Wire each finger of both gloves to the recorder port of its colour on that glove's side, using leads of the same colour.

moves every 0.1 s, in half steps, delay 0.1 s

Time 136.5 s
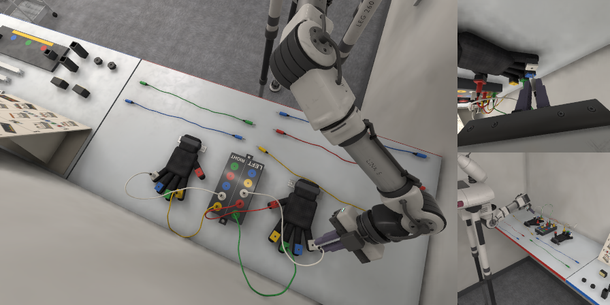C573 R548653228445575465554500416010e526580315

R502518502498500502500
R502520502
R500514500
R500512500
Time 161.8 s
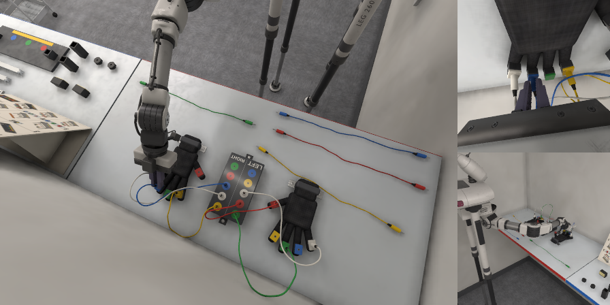C573 R431658269480574436596500470011e462598393

R502504500502500498510
hold
hold
hold
hold
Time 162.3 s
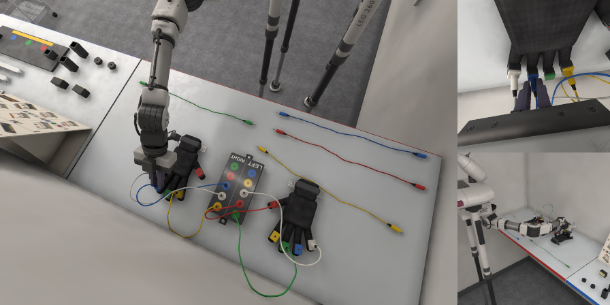C573 R431659269480575436595500470020e462598393

hold
R500496504
R501480514504496500500e497480510
R506458528508492498500
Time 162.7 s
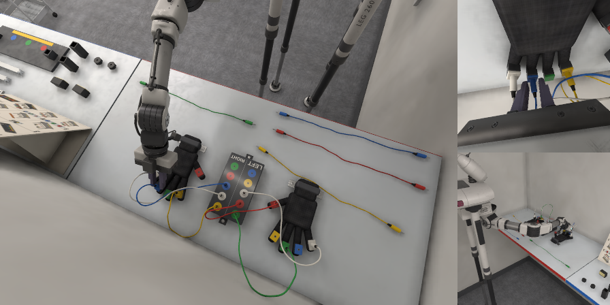C573 R431659270481575437596500471021e462598393

R519434543516486495500
R533426550520482493500
R551440543526478494500e505446516
R568464534528474496500e504452494
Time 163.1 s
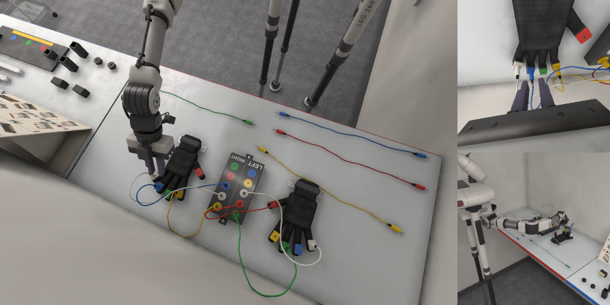C573 R436646278489582444598500480021e462590398

R581484523530472496500e505460480
R583494517532474496500e506466470
R587500513532474498500e506472460
R587500513532474500500e509470458
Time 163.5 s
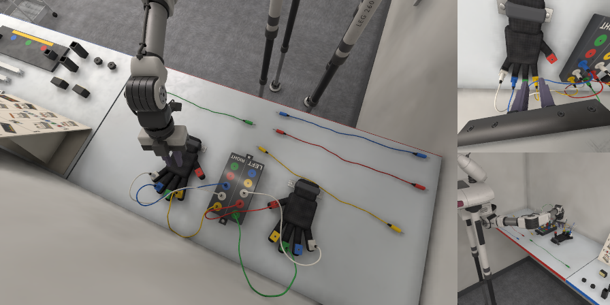C573 R452643283499592462600500499021e463581395

R585502513530474502500e511470457
R583500513530476502500
R585500513530476504500
R585500513532474506500
